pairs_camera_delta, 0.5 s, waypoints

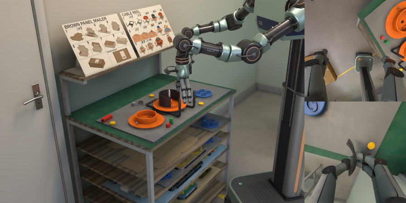R 244 -245 2341, 4 92 39, -95 -9 30, 0, tips 0 -8 145, 12 7 146, -12 6 147. L 138 -34 1534, 4 92 40, -20 -38 90, 126, tips 0 75 145, 12 -74 147, -12 -74 147. Base. Camera 853, -4 -92 -40

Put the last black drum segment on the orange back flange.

R: position x=+1 y=+0 z=+1 thumb thumb_x=+0 thumb_y=+16 thumb_z=-8 index index_x=+0 index_y=-12 index_z=-5 middle middle_x=+0 middle_y=-13 middle_z=-6 | L: position x=+2 y=-2 z=+1 rotation rx=-0.1 ry=+0.0 rz=+0.1 | base forward=+11 left=+4 turn_left=+1.8
